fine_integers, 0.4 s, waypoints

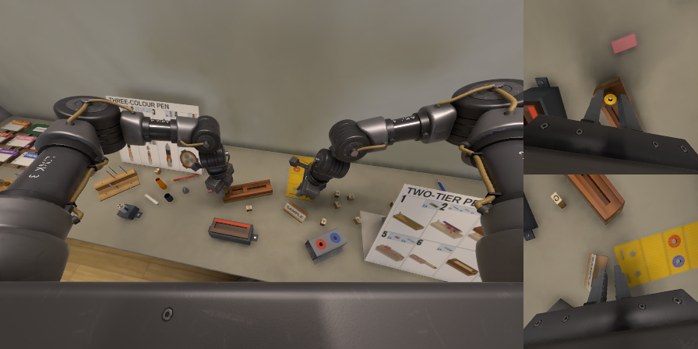R 460 -143 98, 15 23 -96, 96 -28 8, 14. L 488 150 58, 0 0 -100, 90 -44 0, 27. Base. Head 0 54. Camera 123 0 668, 59 0 -81, 0 -100 0
45996,-14250,9797,-24088,-18263,-3894,1367,48820,15013,5808,26598,16641,30,2730,0,0,0,10,9412

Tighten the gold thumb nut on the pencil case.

46032,-14203,9820,-24026,-18279,-3949,1367,48703,14960,5716,16805,26502,38,2730,-12,0,7,9,9401
